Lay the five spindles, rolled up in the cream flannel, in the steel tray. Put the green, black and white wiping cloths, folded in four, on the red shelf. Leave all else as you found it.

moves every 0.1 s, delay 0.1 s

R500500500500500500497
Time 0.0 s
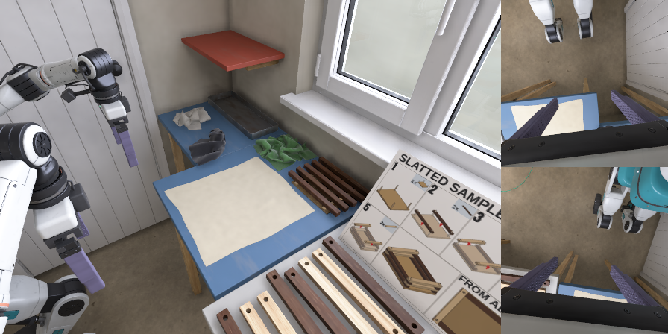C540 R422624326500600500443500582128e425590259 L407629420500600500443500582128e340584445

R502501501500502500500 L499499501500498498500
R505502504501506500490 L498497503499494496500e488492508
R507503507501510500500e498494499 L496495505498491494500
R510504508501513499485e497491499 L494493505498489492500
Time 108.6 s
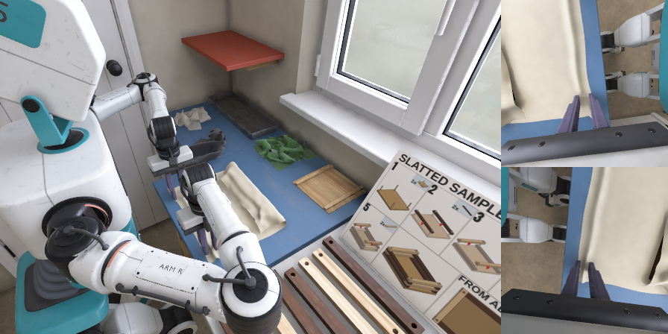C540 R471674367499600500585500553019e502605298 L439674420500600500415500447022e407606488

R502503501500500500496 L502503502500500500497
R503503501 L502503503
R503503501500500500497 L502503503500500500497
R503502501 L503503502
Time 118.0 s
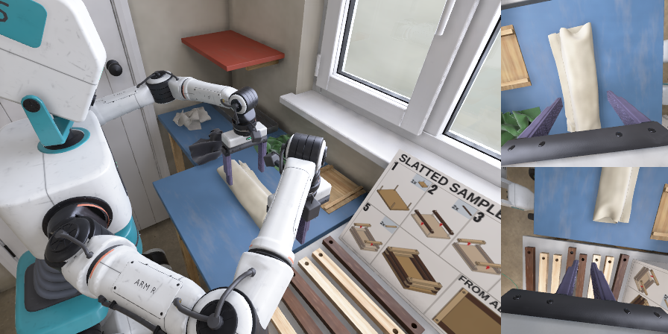C540 R525644350500600500585500553030e494596283 L496655423500600500415500447108e431594460

R500499493500500500497 L501501495500500500507
hold
hold
R500500500 L500500500
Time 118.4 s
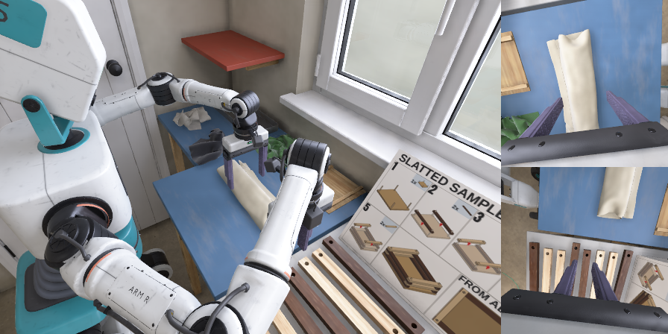C540 R525643344500600501584500554032e492597280 L496655419500600500415500447105e432594458

hold
hold
L500504500500500500494
L500509500500500500486
L500514500
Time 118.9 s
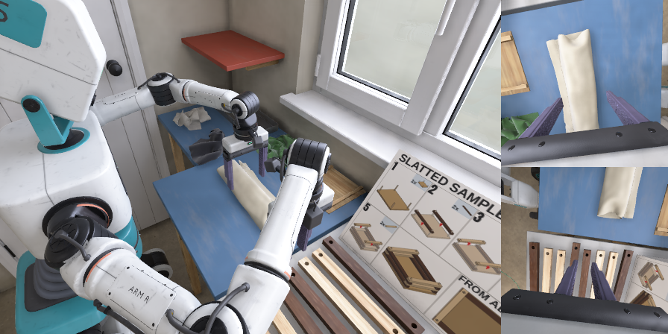C540 R525643344500600500584500554032e492597280 L496657419500600500415500447105e432595458

L500516500500500500482
L501517500
L501516500
L500512500
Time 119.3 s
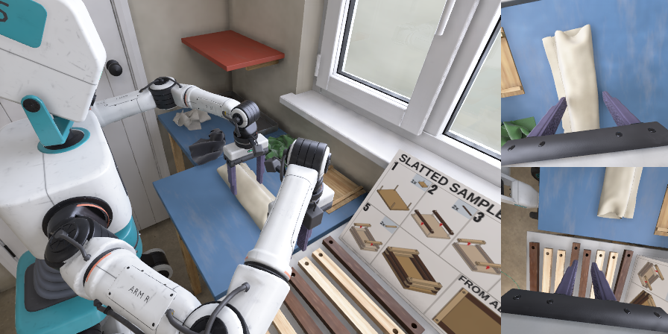C540 R525643344500600500584500554032e492597280 L497663419500600500415500447087e433598458

L500508501
hold
L500501500
hold
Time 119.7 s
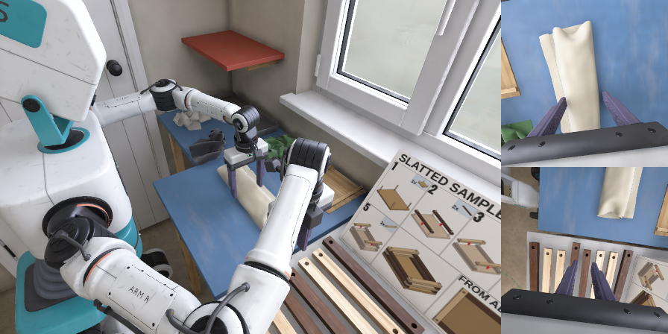C540 R525643344500600500584500554032e492597280 L497666419500600500415500447087e433600459

hold
L500501500
L500502500
L500504500
L500504500
L500505500
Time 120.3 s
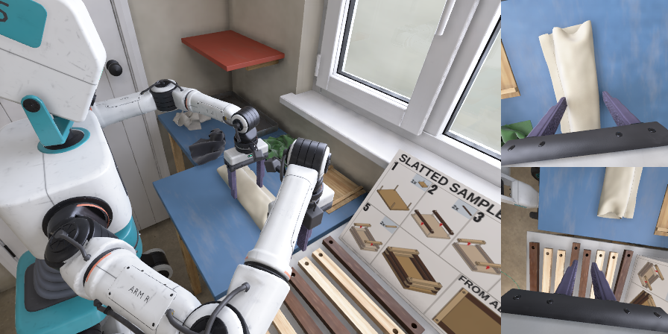C540 R525643344500600500584500554032e492597280 L497667419500600500415500447087e433600459

L500505500
L500505500
L500505500
L500505500
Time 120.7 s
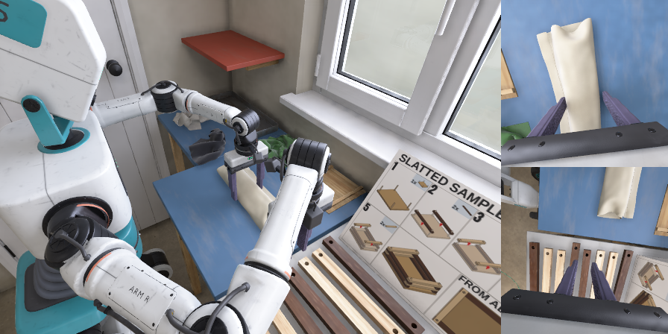C540 R525643344500600500584500554032e492597280 L497669419500600500415500447087e433602459

L500505500
L500505499
L500505500
L500504500
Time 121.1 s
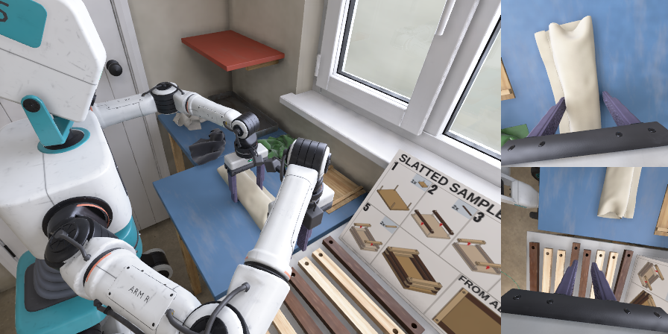C540 R525643344500600500584500554032e492597280 L497671419500600500415500447087e433603459

L500503500
L500502500
hold
hold
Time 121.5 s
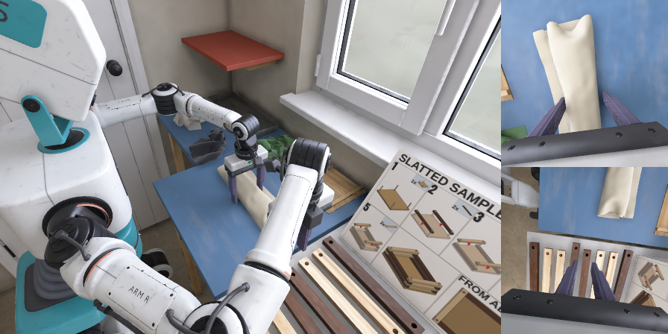C540 R525643344500600500584500554032e492597280 L497673419500600500415500447087e433603459

hold
hold
hold
hold
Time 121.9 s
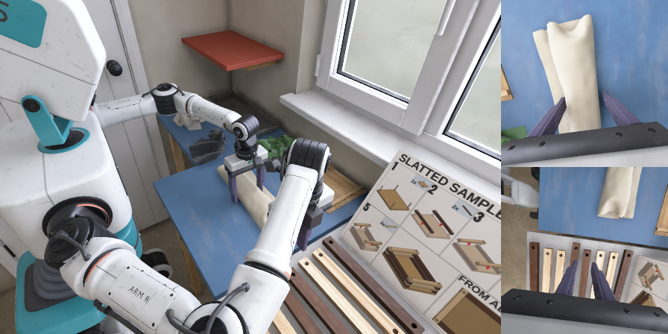C540 R525643344500600500584500554032e492597280 L497673419500600500415500447087e433603459

hold
L499501500500500501494
hold
hold
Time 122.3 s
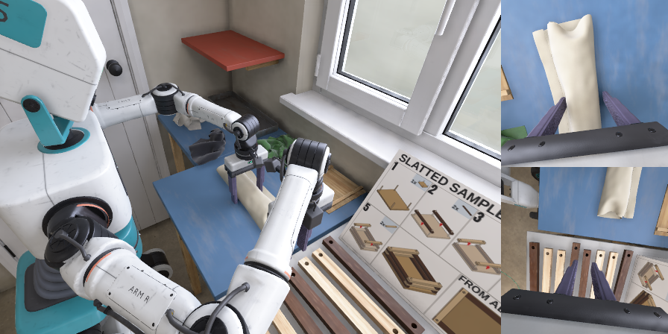C540 R525643344500600500584500554032e492597280 L497673419500600500415500447087e433603459

L500500500500500500504
hold
hold
L500500500500500500494
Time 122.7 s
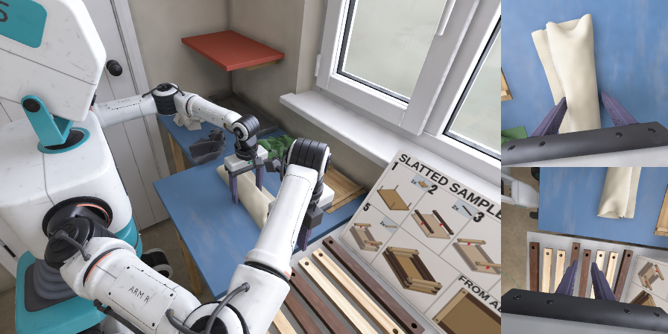C540 R525643344500600500584500554032e492597280 L497673419500600500415500447081e433603459

hold
hold
hold
L500500500499500500494
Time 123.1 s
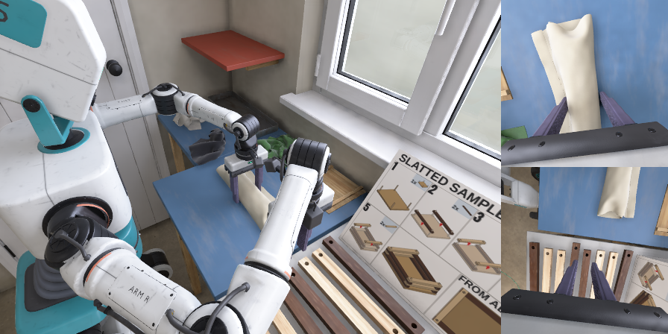C540 R525643344500600500584500554032e492597280 L497673419500600500415500447075e433603459

hold
hold
L500501500500500500495
hold
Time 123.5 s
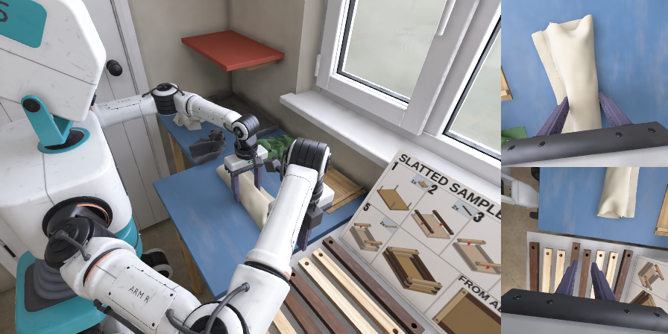C540 R525643344500600500584500554032e492597280 L497673419500600500415500447069e433603459

hold
L500500500
L500500500500500500495
hold
L500500500500500500495
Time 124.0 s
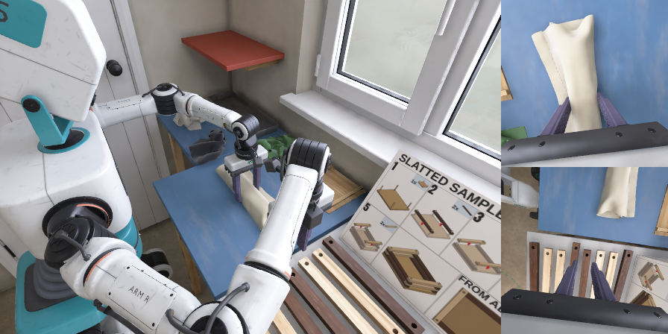C540 R525643344500600500584500554032e492597280 L497673419500600500415500447060e433604459

hold
hold
L499501499500500501495
hold
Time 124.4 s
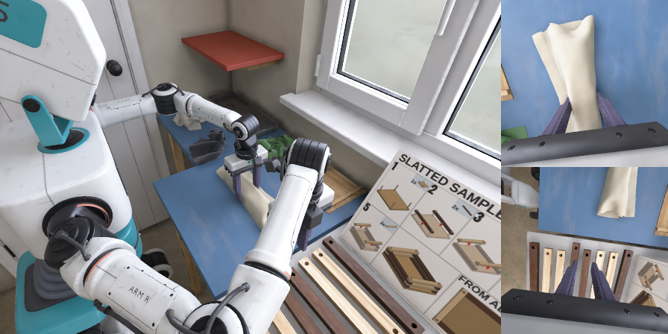C540 R525643344500600500584500554032e492597280 L497673419501600500415500447057e433603459

L500501500500500501505
hold
L499501500
hold
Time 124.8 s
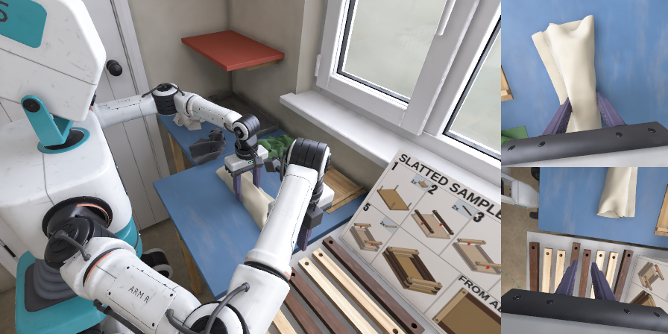C540 R525643344500600500584500554032e492597280 L497673419500600500415500447056e433603459

hold
hold
hold
L500500500500500500505
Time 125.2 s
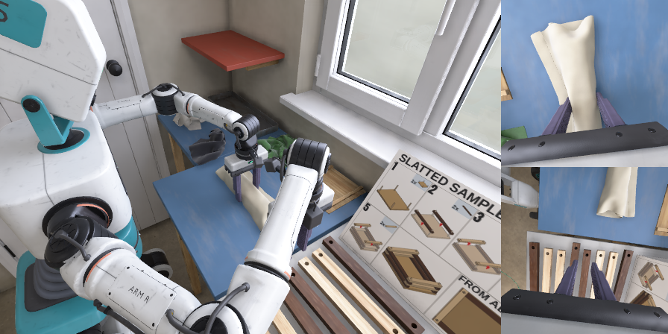C540 R525643344500600500584500554032e492597280 L497673419500600500415500447056e433603459

hold
hold
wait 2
L500496500
L501490500
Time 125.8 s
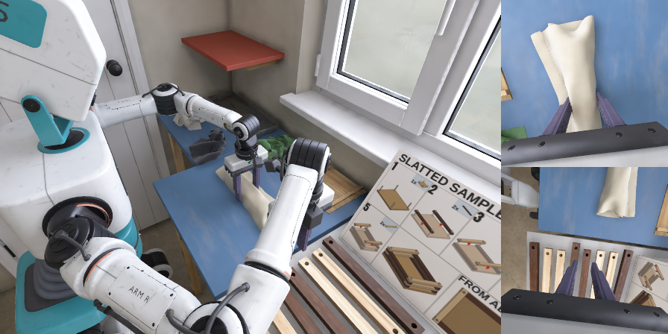C540 R525643344500600500584500554032e492597280 L497673419500600500415500447056e433603459

L501484500
L501482500
L501481501
L501480500500500500505
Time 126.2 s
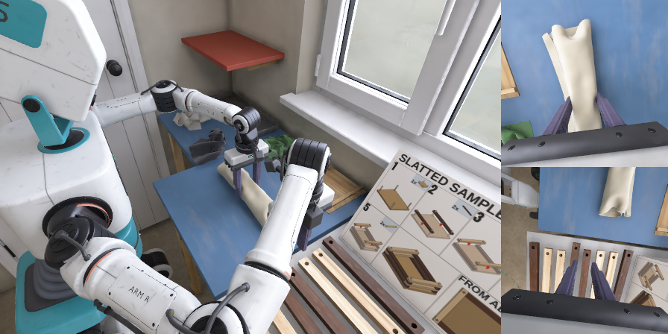C540 R525643344500600500584500554032e492597280 L497667419499600500415500447055e433601458

L501480501
L501480502500500499500
L500481504500500498500
L499482506501500498500
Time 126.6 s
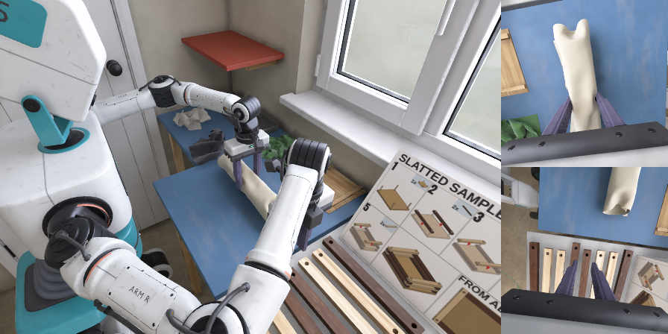C540 R525643344500600500584500554032e492597280 L497659419500600500415500447055e433597458

L499482507502500498500
L500482507502500498500
L500482507501500498500
L499483507501500498500
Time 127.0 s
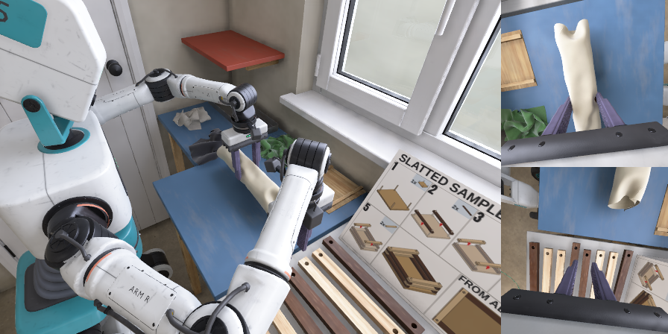C540 R525643344500600500584500554032e492597280 L497651423504600502415504447055e431592460

L499486505
L499491503501500499500
L500496502
hold
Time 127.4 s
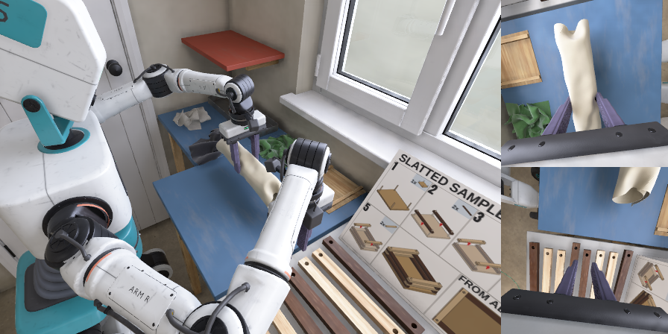C540 R525643344500600500584500554032e492597280 L497646424506600504415507447055e429589461

hold
hold
hold
L500499500500500500505
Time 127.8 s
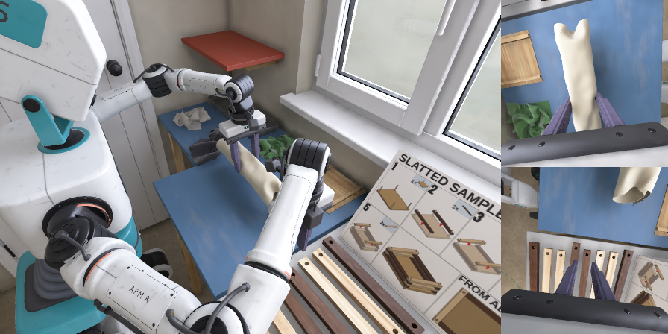C540 R525643344500600500584500554032e492597280 L497646425506600504415507447055e429589461

hold
hold
hold
hold
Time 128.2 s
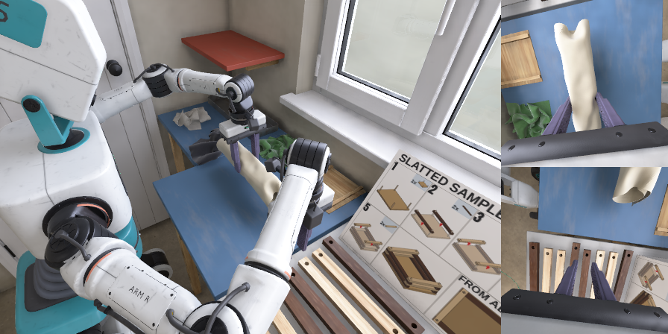C540 R525643344500600500584500554032e492597280 L497646425506600503415507447055e429589461

hold
hold
hold
hold
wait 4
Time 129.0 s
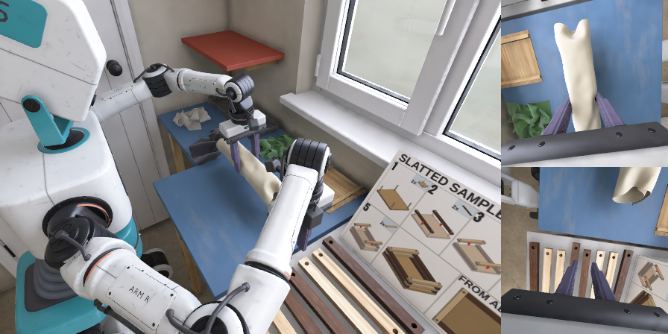C540 R525643344500600500584500554032e492597280 L497646425506600503415507447054e429589461

hold
hold
hold
hold
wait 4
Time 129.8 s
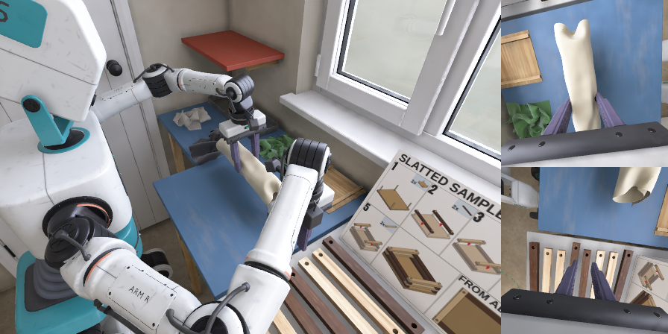C540 R525643344500600500584500554032e492597280 L497646425506600503415507447054e429589461

hold
hold
hold
hold
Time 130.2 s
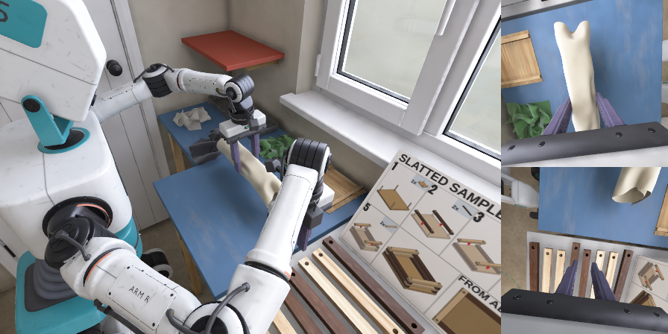C540 R525643344500600500584500554032e492597280 L497646425506600503415507447054e429589461

hold
hold
hold
hold
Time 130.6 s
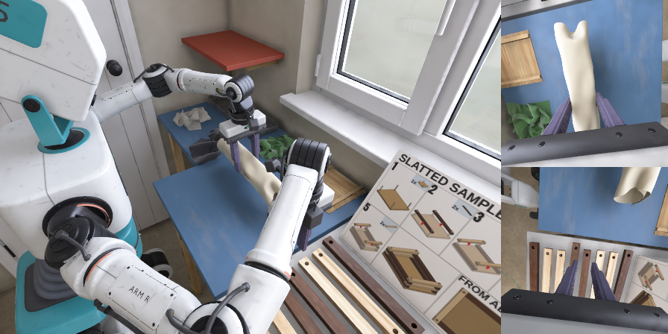C540 R525643344500600500584500554032e492597280 L497646425506600503415507447055e429589461

hold
hold
hold
hold
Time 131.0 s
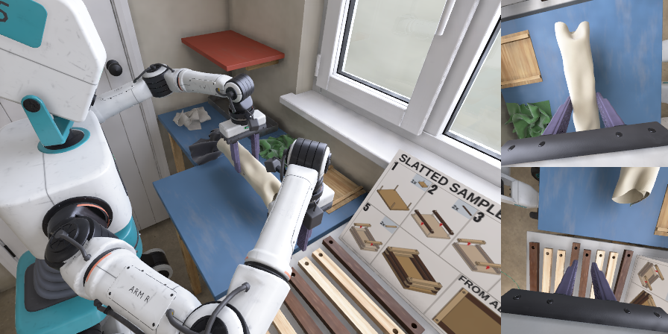C540 R525643344500600500584500554032e492597280 L497646425506600503415507447054e429589461

hold
hold
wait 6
L496499508501500499500
L493499517502500497500
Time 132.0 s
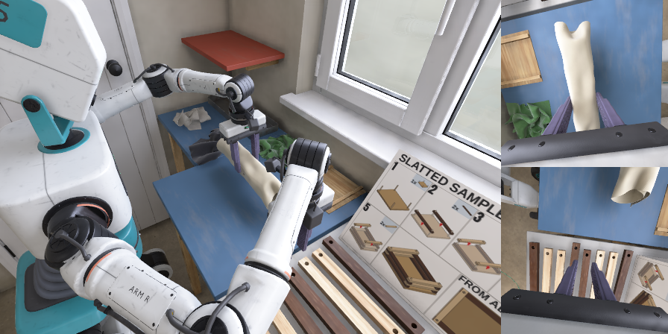C540 R525643344500600500584500554032e492597280 L497646425506600503415507447054e429589461

L490498525502500496505
L487498529502500496500
L486498531503500496500e477496527
L487499532503500496500e476496525
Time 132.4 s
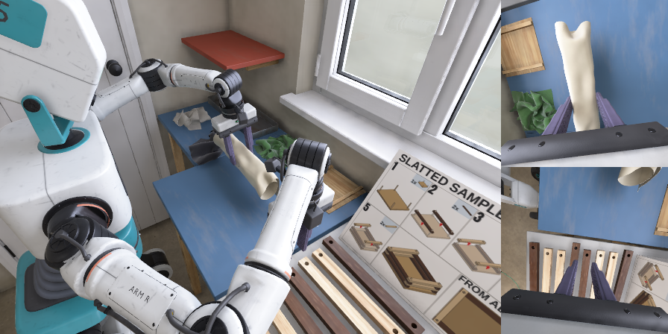C540 R525643344500600500584500554032e492597280 L492645436513599507416514448054e422589471

L487498531503500496500
L487498531503500496500
L487498532503500495500
L486498532503500495500
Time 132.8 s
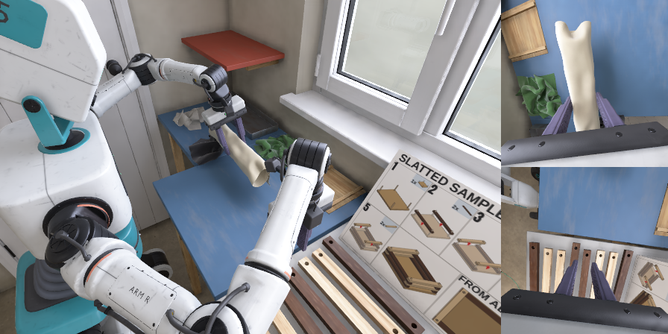C540 R525643344500600501584500554032e492597280 L486645450519597512417523449054e412588481

L486498531503500496500
L487498531503500496500
L487498531503499496500
L487498532503499495500
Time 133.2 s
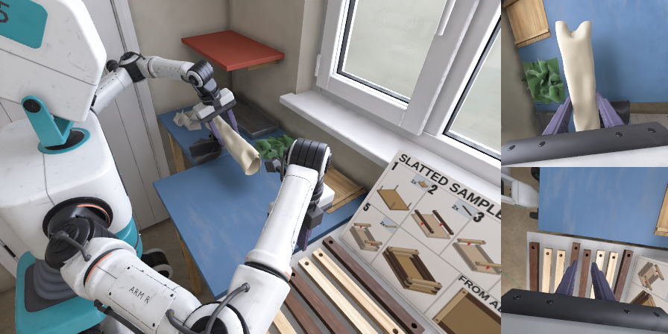C540 R525643344500600501584500554032e492597280 L480644464526595516419531450054e399589490

L487498531503500495500
L486498531503500496500
L487497531503500496500
L487498531503500495500
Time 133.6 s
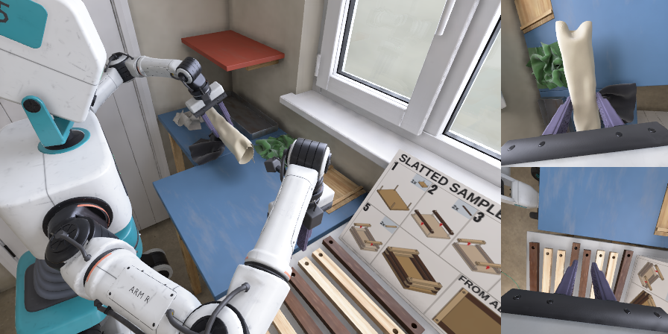C540 R525643344500600501584500554032e492597280 L474644478533592520422539451054e386592496

L487498532504500495500e469504508
L488498532504500495500e470503506
L491498532503500495500
L493501533503499495500
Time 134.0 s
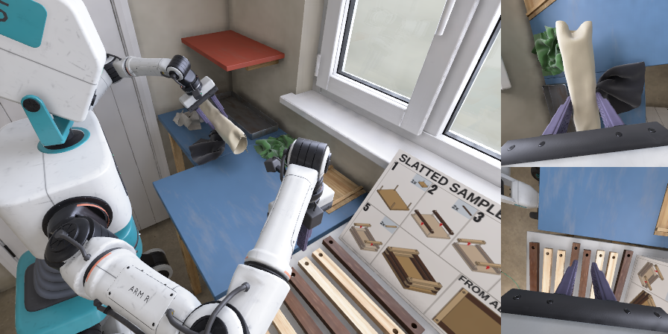C540 R525643344500600500584500554032e492597280 L468643492540588525425547454054e373594500

L495501534503499494500
L496501534504500494500
L495501534504500494500
L495501534504500494500
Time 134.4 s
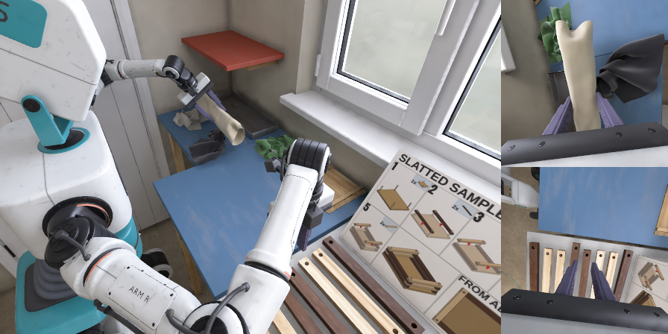C540 R525643344500600500584500554032e492597280 L466644506547583529430556456054e362598501

L496500534504500494500
L496501534504500495500
L496501533503499494500
L495501534503499494500
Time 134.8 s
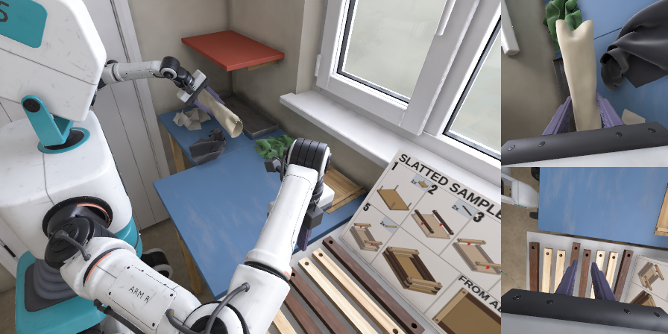C540 R525643344500600500584500554032e492597280 L464645522554577534434564459054e354602501

L495500534504500494500
L497501533504500494500
L503502530504500495500
L509503527503500496500
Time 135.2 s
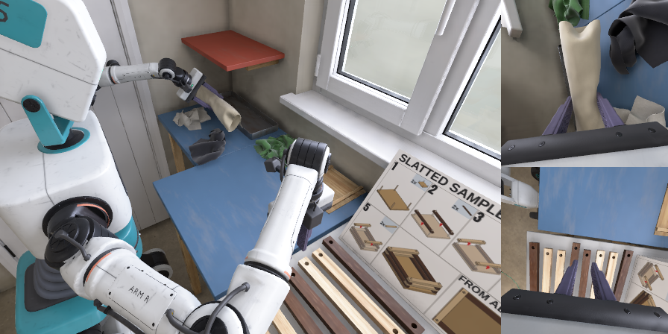C540 R525643344500600500584500554032e492597280 L463646536560570538441571463054e348605500

L519504522502500497500e515498502
Re500497501 L525505519501499498500
L529504517501499498500
L528506516501500498500
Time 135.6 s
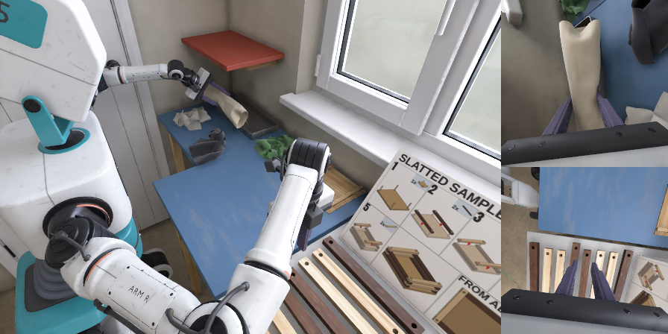C540 R525643344500600500584500554032e492596280 L471648546563567540443574464054e354605501

L528506517
L527505516501500498500
L522503512
L514502508501500499500
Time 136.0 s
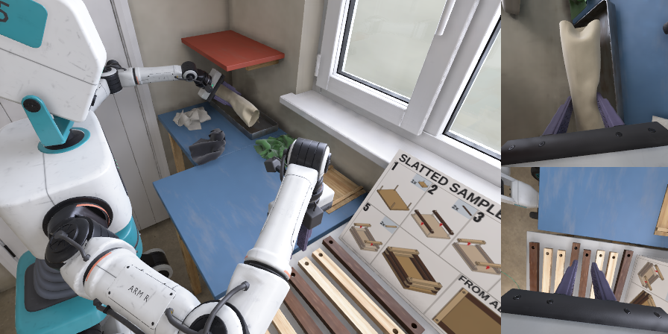C540 R525643344500600500584500554032e492596280 L483651554564565540445576465054e367606501

L507500504
hold
hold
L500499499500500500505
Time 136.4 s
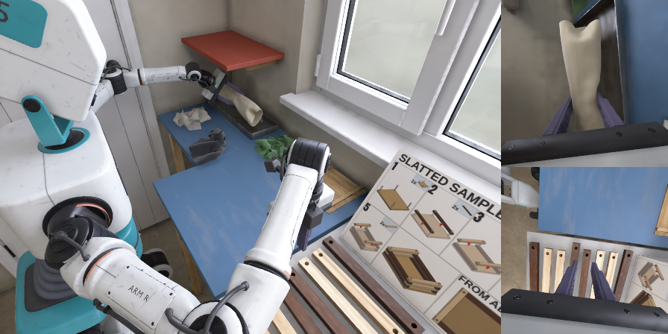C540 R525643344500600500584500554032e492596280 L486651555565565540445576466054e372606501

hold
hold
hold
hold
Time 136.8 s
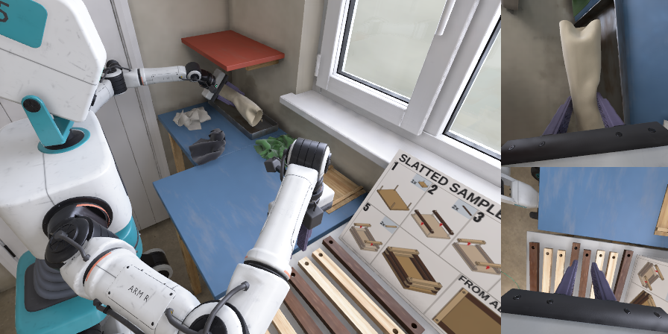C540 R525643344500600500584500554032e492596280 L486652555565565540445576466054e372606501

hold
hold
hold
hold
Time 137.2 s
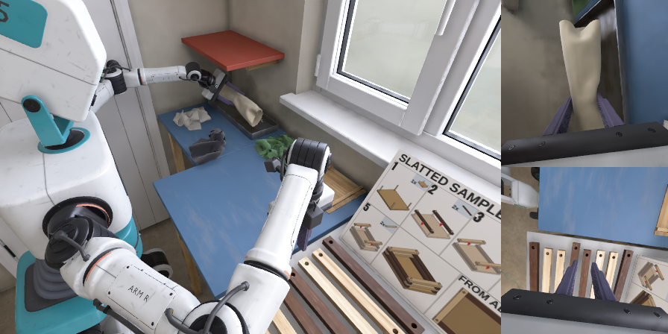C540 R525643344500600500584500554032e492596280 L486651555565565540445576466054e372606501

hold
hold
hold
hold
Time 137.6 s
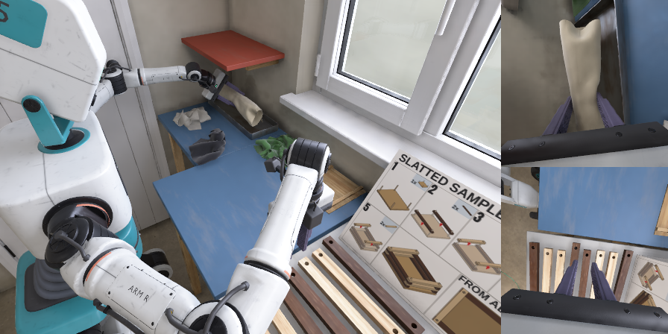C540 R525643344500600500584500554032e492596280 L486651555565565540445576466053e372606501

hold
hold
hold
hold
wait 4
